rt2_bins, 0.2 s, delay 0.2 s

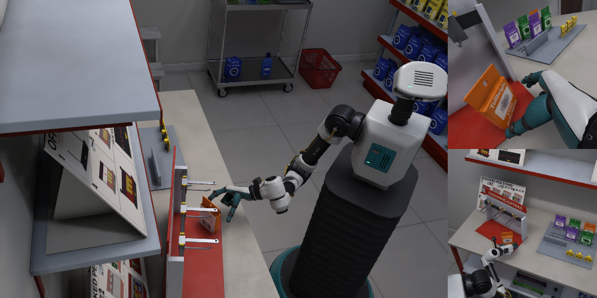R 443 -433 63, 77 -22 -60, -27 -96 0, 96, tips 15 -10 124, 24 103 125, 6 103 126, -10 40 66, -21 39 59. Base. Camera 1358 29 1226, -68 -35 -65, -53 84 10

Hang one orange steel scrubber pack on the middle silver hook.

0 140 125 124 128 128 128 1 128 128 128 128 128 128 128 128 128 128 128 128 128 128 128 128 128 128
